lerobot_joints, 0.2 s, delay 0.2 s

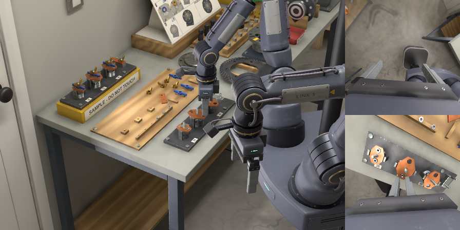R joints 1 3 -18 136 -30 39 20, 275 -302 80, 0 0 -100, -27 -96 0, 15. L joints 1 -5 5 99 -20 87 6, 343 285 309, 0 0 -100, 0 -100 0, 110. Torso joints 520. Base. Camera 718 1267 1210, -17 -80 -58, -98 21 -1
{"right_j1.pos": 0.8, "right_j2.pos": 3.4, "right_j3.pos": -17.6, "right_j4.pos": 135.6, "right_j5.pos": -29.9, "right_j6.pos": 38.5, "right_j7.pos": 20.3, "right_grip.pos": 14, "left_j1.pos": 1.0, "left_j2.pos": -4.9, "left_j3.pos": 5.5, "left_j4.pos": 99.3, "left_j5.pos": -19.5, "left_j6.pos": 87.4, "left_j7.pos": 5.7, "left_grip.pos": 100, "t1.pos": 519.6, "forward.pos": 0.0, "left.pos": 0.0, "turn_left.pos": 0.0}

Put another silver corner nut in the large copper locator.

{"right_j1.pos": 0.6, "right_j2.pos": 4.8, "right_j3.pos": -16.8, "right_j4.pos": 125.5, "right_j5.pos": -24.9, "right_j6.pos": 46.6, "right_j7.pos": 14.5, "right_grip.pos": 17, "left_j1.pos": 1.0, "left_j2.pos": -4.8, "left_j3.pos": 5.5, "left_j4.pos": 99.3, "left_j5.pos": -19.5, "left_j6.pos": 87.4, "left_j7.pos": 5.7, "left_grip.pos": 100, "t1.pos": 519.6, "forward.pos": -0.2, "left.pos": -0.1, "turn_left.pos": 0.0}
